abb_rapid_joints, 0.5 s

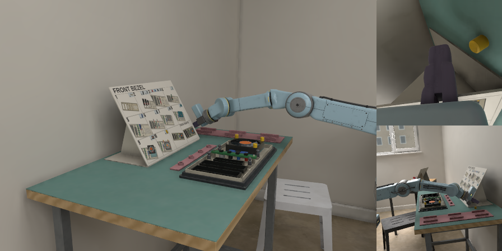R joints 9 74 7 29 1 23 -111, 941 -101 49, 85 -1 -53, -53 1 -85, 0. Torso joints 417. Base. Camera 305 1166 352, 45 -87 -21, -89 -46 0
MoveAbsJ [9.3,73.7,6.7,29.4,0.6,23.0,-110.8], vmax, fine, tool0;
g_MoveTo 0.0;
Set_torso [417.3];
Set_base [0.0,0.0,0.0];

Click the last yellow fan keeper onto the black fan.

MoveAbsJ [9.4,74.9,7.2,29.2,0.7,21.7,-110.8], vmax, fine, tool0;
g_MoveTo 0.5;
